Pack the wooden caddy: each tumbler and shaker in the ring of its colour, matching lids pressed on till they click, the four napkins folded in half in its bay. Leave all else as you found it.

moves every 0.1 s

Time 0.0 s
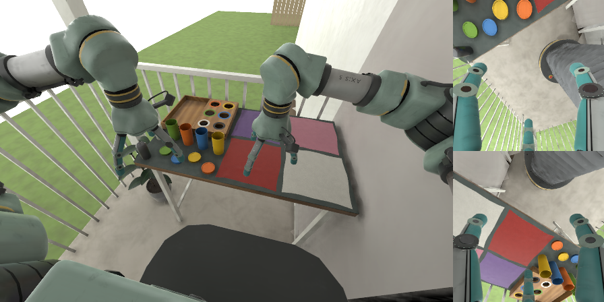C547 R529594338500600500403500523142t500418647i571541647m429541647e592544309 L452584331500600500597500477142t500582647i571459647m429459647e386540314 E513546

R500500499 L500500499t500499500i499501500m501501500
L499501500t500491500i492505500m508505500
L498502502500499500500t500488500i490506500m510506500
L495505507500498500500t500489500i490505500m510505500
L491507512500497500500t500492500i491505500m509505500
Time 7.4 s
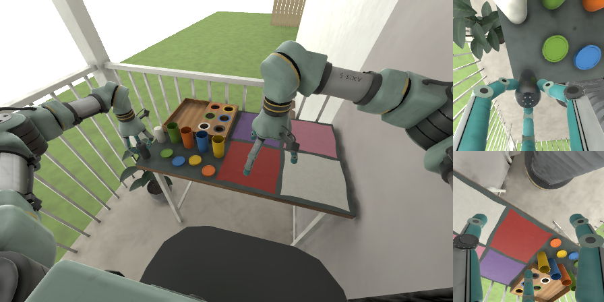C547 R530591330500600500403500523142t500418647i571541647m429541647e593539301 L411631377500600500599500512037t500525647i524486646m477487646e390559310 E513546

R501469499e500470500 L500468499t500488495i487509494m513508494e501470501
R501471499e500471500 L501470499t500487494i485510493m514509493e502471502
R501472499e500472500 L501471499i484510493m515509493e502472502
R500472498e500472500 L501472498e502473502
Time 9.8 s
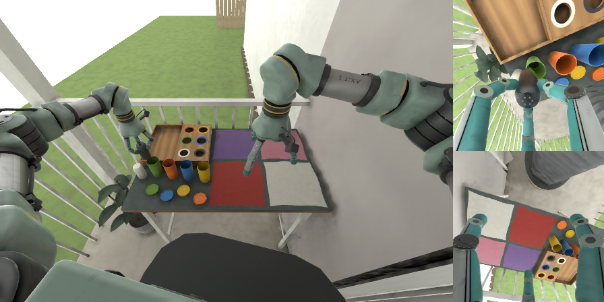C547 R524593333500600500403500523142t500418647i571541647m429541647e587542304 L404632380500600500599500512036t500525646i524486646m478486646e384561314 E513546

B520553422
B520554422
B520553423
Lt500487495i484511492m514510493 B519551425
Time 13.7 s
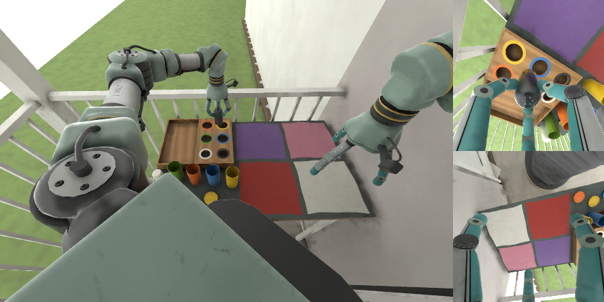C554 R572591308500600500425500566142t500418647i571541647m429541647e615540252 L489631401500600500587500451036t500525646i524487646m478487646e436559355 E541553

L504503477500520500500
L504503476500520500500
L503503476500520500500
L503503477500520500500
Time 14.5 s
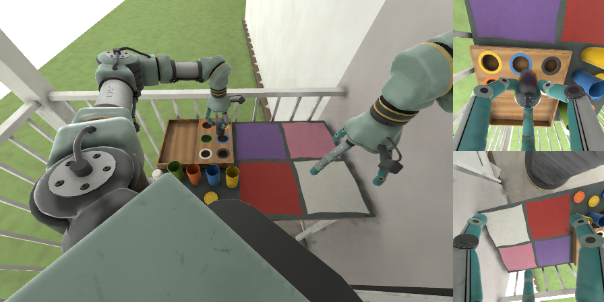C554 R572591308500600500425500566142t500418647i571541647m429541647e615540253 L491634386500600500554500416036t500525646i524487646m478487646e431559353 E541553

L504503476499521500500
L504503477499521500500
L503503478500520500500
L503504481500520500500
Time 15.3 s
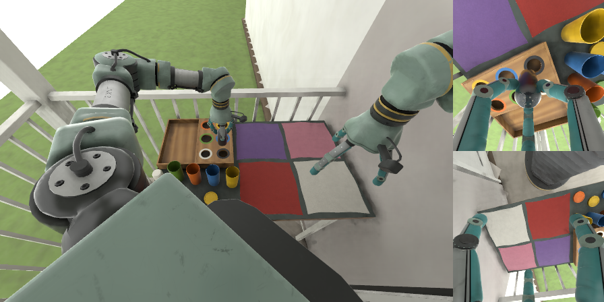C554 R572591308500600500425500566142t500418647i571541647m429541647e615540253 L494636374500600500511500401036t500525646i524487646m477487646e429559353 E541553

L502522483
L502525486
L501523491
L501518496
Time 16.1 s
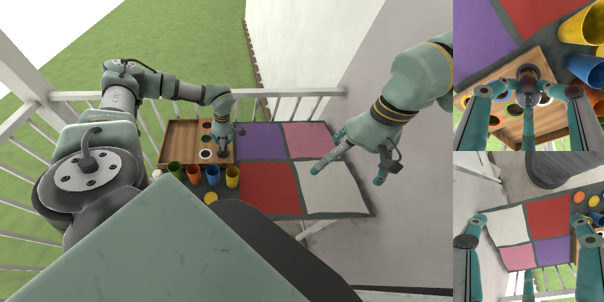C554 R572591308500600500425500566142t500418647i571541647m429541647e615540253 L494648369500600500503500400036t500525646i524487646m477487646e431564353 E541553

L500500499
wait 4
L500501498
L500502498
L500504499
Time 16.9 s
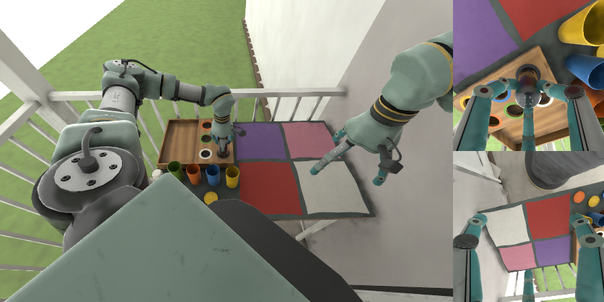C554 R572591308500600500425500566142t500418647i571541647m429541647e615540253 L494649369500600500502500400036t500525646i524487646m478487646e431564353 E541553

L500505499
L500506499
L500506499
L499506499
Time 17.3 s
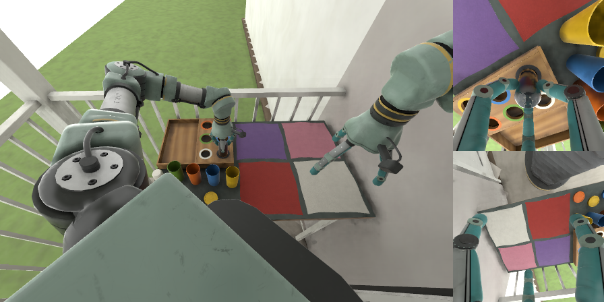C554 R572591308500600500425500566142t500418647i571541647m429541647e615540253 L494651369500600500503500400036t500525646i524487646m478487646e431565353 E541553

L499506498
L500506498
L500506499
L500506499
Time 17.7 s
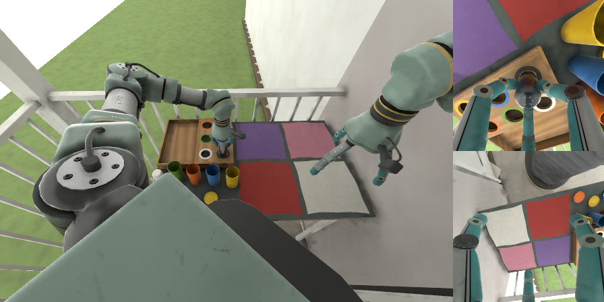C554 R572591308500600500425500566142t500418647i571541647m429541647e615540253 L494653369500600500503500400036t500525646i524487646m478487646e432567353 E541553

L500506499
L500506499
L500506499
L500506499
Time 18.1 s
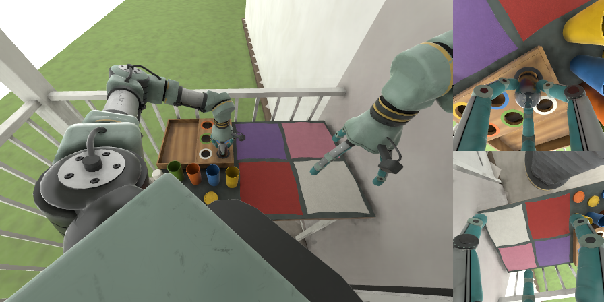C554 R572591308500600500425500566142t500418647i571541647m429541647e615540253 L494656369500600500503500400036t500525646i524487646m478487646e432568353 E541553

L500506498
L500506498
L500506499
L500506499
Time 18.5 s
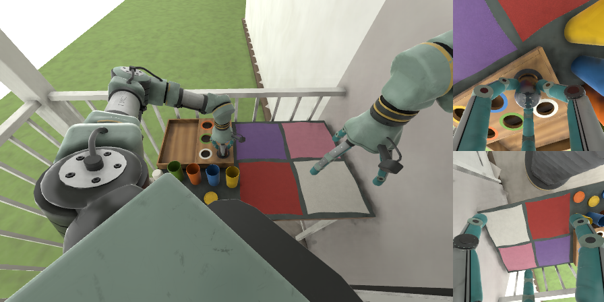C554 R572591308500600500425500566142t500418647i571541647m429541647e615540253 L494658369500600500503500400036t500525646i524487646m478487646e433569353 E541553

L500499499
hold
hold
hold
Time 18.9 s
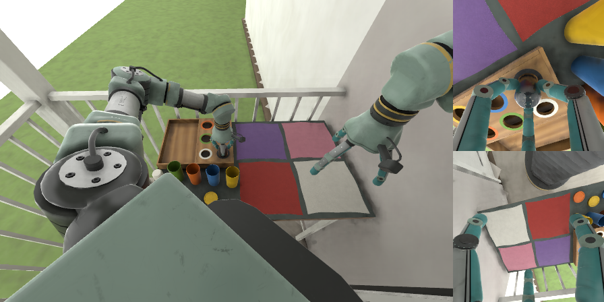C554 R572591308500600500425500566142t500418647i571541647m429541647e615540253 L494657368500600500502500400036t500525646i524487646m478487646e433569353 E541553

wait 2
L500500499
L500501499
L500501499501500500500
L500502499
hold
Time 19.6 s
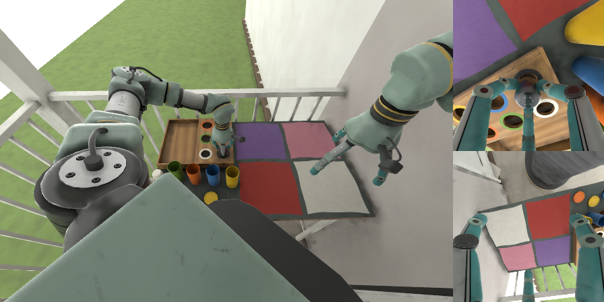C554 R572591308500600500425500566142t500418647i571541647m429541647e615540253 L495658369500600500503500400036t500525646i524487646m478487646e433569353 E541553

hold
L500500499
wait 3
L500499499
hold
Lt501487495m513510494
hold
Lt501487495i485510493m512509494
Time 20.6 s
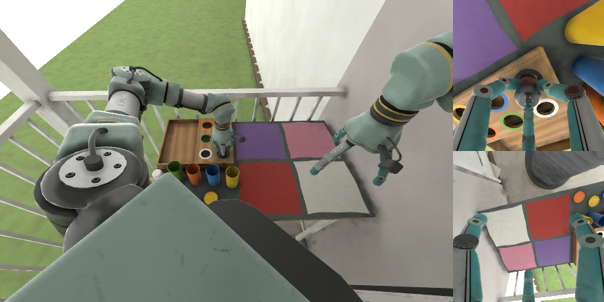C554 R572591308500600500425500566142t500418647i571541647m429541647e615540253 L495657369500600500502500400036t500525646i524487646m477487646e433569353 E541553

L500500499t500494498i493505497m506504497
Lt500501500i501500500m500499500
Lt500502500i502499500m499499500
Lt500503500i502499500m498499500
Lt500503500i503499500m497499500
Lt500509500i507496500m492496500
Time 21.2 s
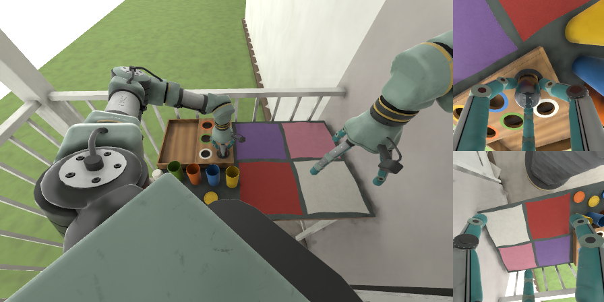C554 R572591308500600500425500566142t500418647i571541647m429541647e615540253 L495657369500600500503500400044t500529647i527485646m474485646e433569353 E541553

Lt500513500i510494500m489494500
hold
Lm494496500
hold
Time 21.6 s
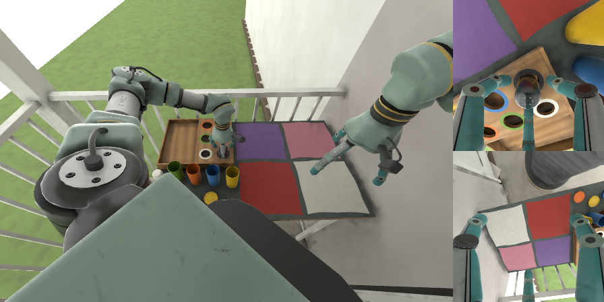C554 R572591308500600500425500566142t500418647i571541647m429541647e615540253 L495657369500600500502500400067t500542647i536480646m464479646e433569353 E541553

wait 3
L499498499t500502500i502498500m498499500
L499495499
L499488499
L500480498
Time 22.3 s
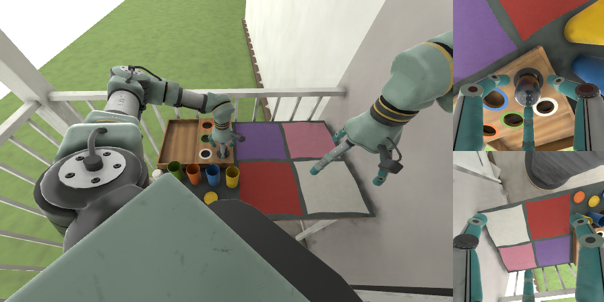C554 R572591308500600500425500566142t500418647i571541647m429541647e615540253 L494657369500600500503500400071t500543647i537478646m463478646e432568353 E541553

L501471495
L503468491
L506474480500504500500
L509485469501509500500
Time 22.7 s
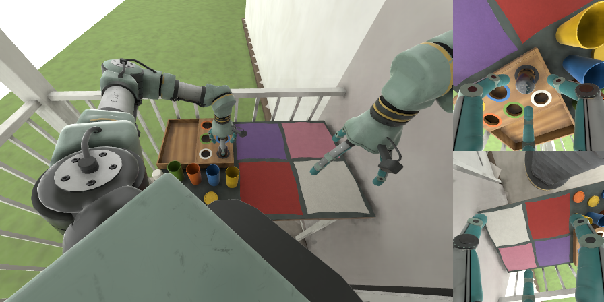C554 R572591308500600500425500566142t500418647i571541647m429541647e615540253 L495646366500600501502501400071t500543647i538478646m462478646e430564353 E541553

L511494461501512500500
L512498459502513500500
L512500458502513500500
L512501457502512500500
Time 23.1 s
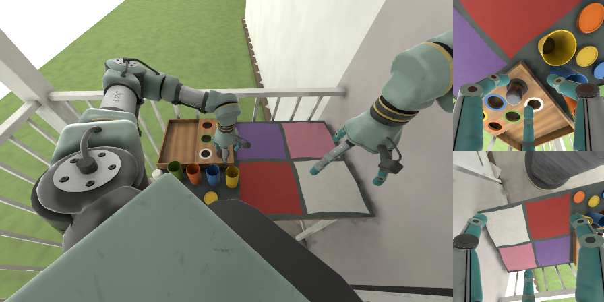C554 R572591308500600500425500566142t500418647i571541647m429541647e615540253 L499645353500600503487503401071t500543647i538478646m462478646e432564353 E541553

L513501458501512500500
L512501460501511500500
L510502466501510500500
L507504472501508500500
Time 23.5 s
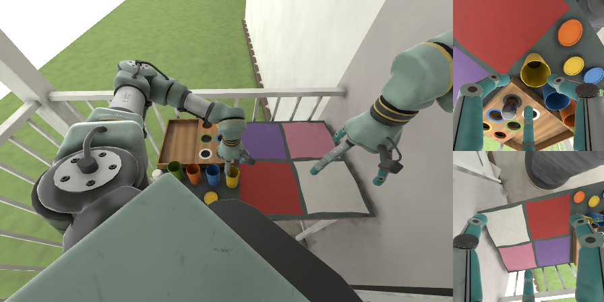C554 R572591308500600500425500566142t500418647i571541647m429541647e615540253 L503645340501600505473505404071t500543647i538478646m462478646e438566355 E541553

L505506482
L502507490
L501505495
hold
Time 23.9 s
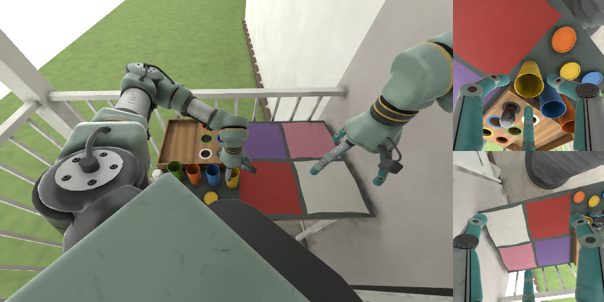C554 R572591308500600500425500566142t500418647i571541647m429541647e615540253 L505647335501600505469505405071t500543647i538478646m462478646e441568355 E541553

hold
hold
L500501499
L500504500
L500508500500501499500
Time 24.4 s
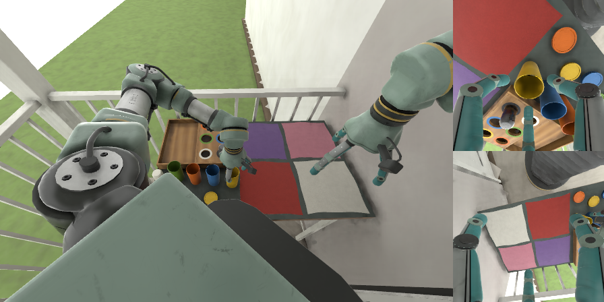C554 R572591308500600500425500566142t500418647i571541647m429541647e615540253 L505648335501600505469505405071t500543647i538478646m462478646e441568355 E541553

L500512499
L500514499
L500515499
L501512500
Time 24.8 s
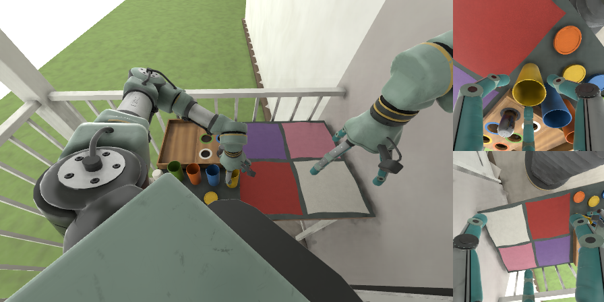C554 R572591308500600500425500566142t500418647i571541647m429541647e615540253 L505653335502600505469505405071t500543647i538478646m462478646e442571355 E541553

L500508499
L500504499
hold
hold
hold
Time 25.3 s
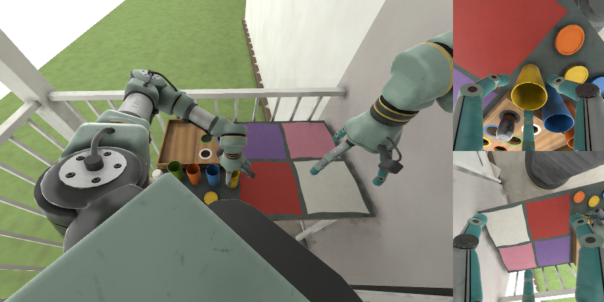C554 R572591308500600500425500566142t500418647i571541647m429541647e615540253 L505655335502600505469505405071t500543647i538478646m462478646e442572355 E541553

Lt500496500i497502500m503502500
Lt500495500i496503500m504502500
Lt500495500
Lt500495500i496502500m504502500
Lt500495500i496502500m504502500
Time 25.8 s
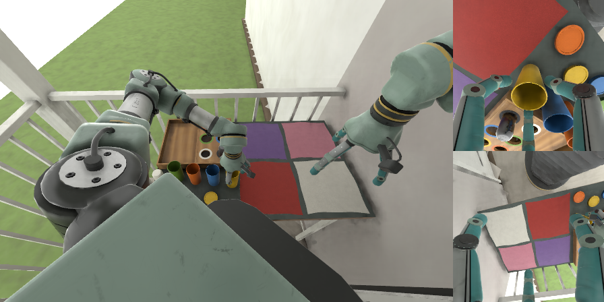C554 R572591308500600500425500566142t500418647i571541647m429541647e615540253 L505655335502600505469505405062t500538647i534480646m466480646e442572355 E541553

Lt500495500i496502500
Lt500495500i496502500m504502500
Lt500495500i496502500m503502500
Lt500495500i496502500m503502500
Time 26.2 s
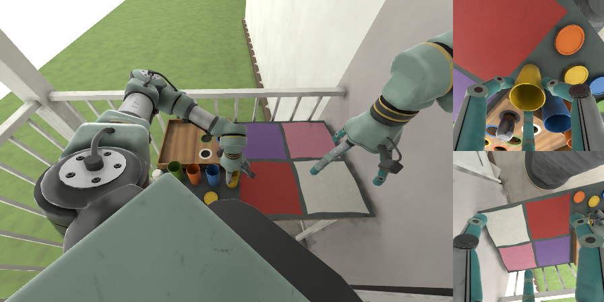C554 R572591308500600500425500566142t500418647i571541647m429541647e615540253 L505654335502600505469505405052t500532647i530483646m470482646e442572355 E541553

Lt500499500i500501500m499500500
Lt500495498i494504498m506504498
Lt500490496i488508496m513508496
Lt500486495i483510494m517510494
hold
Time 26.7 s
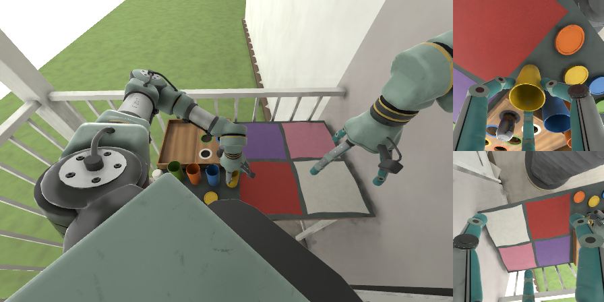C554 R572591308500600500425500566142t500418647i571541647m429541647e615540253 L505655335502600505469505405049t500530646i529484646m471483646e442572355 E541553

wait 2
L500496499
L500492499
L500484499
L500476500
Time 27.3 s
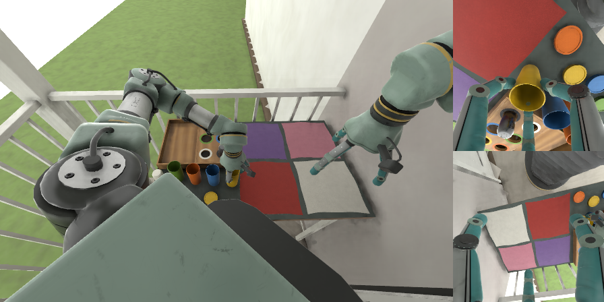C554 R572591308500600500425500566142t500418647i571541647m429541647e615540253 L505652335502600505469505405048t500530646i528484646m471483646e442571355 E541553

L500467500
L499460501
L498456505
L498455511
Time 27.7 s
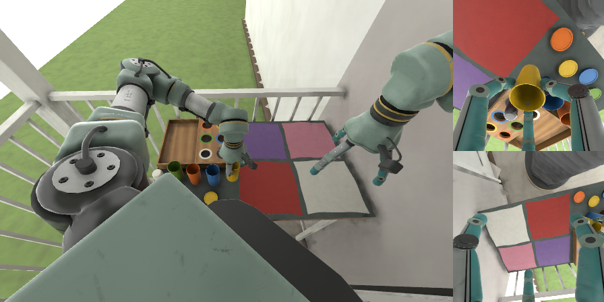C554 R572591308500600500425500566142t500418647i571541647m429541647e615540253 L505639336502600505469505405048t500530646i528484646m471483646e439564356 E541553

L497460521500499500500
L496467529500497500500
L494478538500495500500
L494486543501493500500
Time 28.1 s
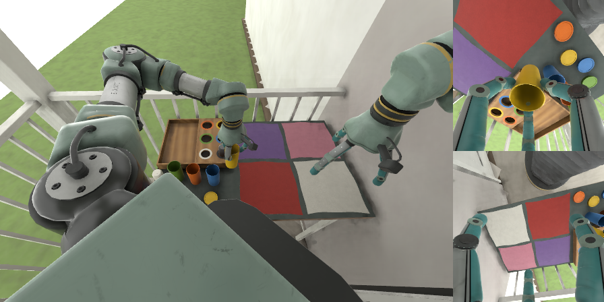C554 R572591308500600500425500566142t500418647i571541647m429541647e615540253 L504628344502600505471505405048t500530646i528484646m471483646e434556355 E541553

L493494546501493500500
L493498547501493500500
L493501548501494500500
L493501548501494500500
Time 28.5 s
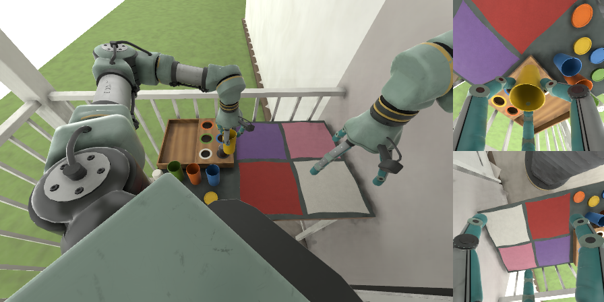C554 R572591308500600500425500566142t500418647i571541647m429541647e615540253 L502626360502600505479506402048t500530646i528484646m471483646e431555354 E541553

L493501547501494500500
L493501547501494500500
L493501547501494500500
L493501547501494500500
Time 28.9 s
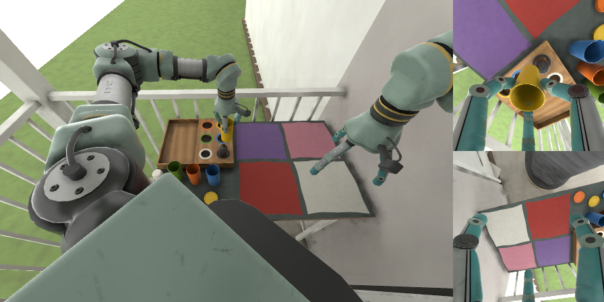C554 R572591308500600500425500566142t500418647i571541647m429541647e615540253 L499627379501600506486506401048t500530646i528484646m471483646e432555354 E541553

L493501547501494500500
L494501546501494500500
L494501546501494500500
L493502546501494500500
